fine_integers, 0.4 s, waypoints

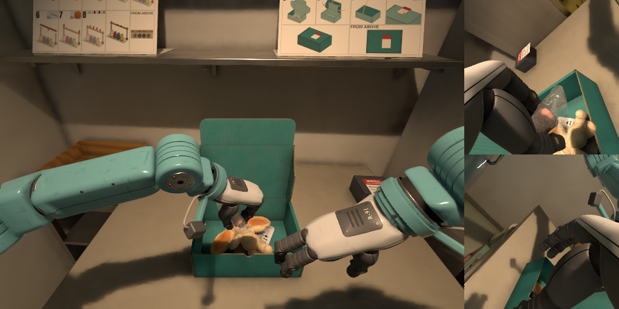R 315 -128 306, 18 0 -98, 4 100 1, 83, tips 15 -2 125, 21 96 125, 4 96 125. L 458 -22 246, 19 1 -98, -34 94 -6, 9, tips 15 -18 124, 21 -41 122, 5 -44 125. Base. Head 0 32. Camera 130 0 616, 85 0 -52, 0 -100 0
31523,-12782,30593,527,29621,40,8347,1550,-235,12468,2072,9618,12505,412,9606,12541,45834,-2240,24595,-5183,29081,-357,943,1545,-1813,12397,2075,-4063,12199,470,-4449,12456,0,0,0,-1,5507

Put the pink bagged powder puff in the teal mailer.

31487,-12801,30584,558,29613,50,8345,1528,-265,12450,2077,9681,12473,446,9684,12491,52275,-8190,21313,-7020,28566,-614,0,1613,-2541,12313,2008,-4003,12172,436,-4350,12354,-21,-38,-1,-25,5500
